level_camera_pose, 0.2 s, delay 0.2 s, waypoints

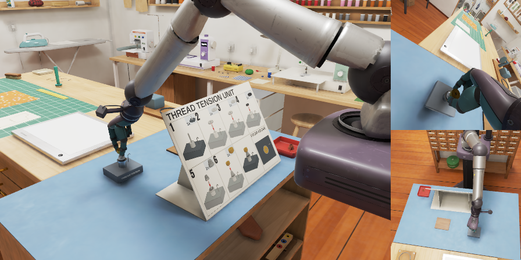R -242 456 913, 0 100 -2, -67 2 74, 9, tips 19 29 124, 16 64 125, 7 44 64, -10 41 57, -22 42 52. Base. Camera 546, 0 39 92, 100 1 0
R440614478500600498433502574009t500500500i500500500m500500500r500500500l500500500 B500500500

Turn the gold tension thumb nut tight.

R440613479500600500528500596000t496513496i502483495m500501499r499501499
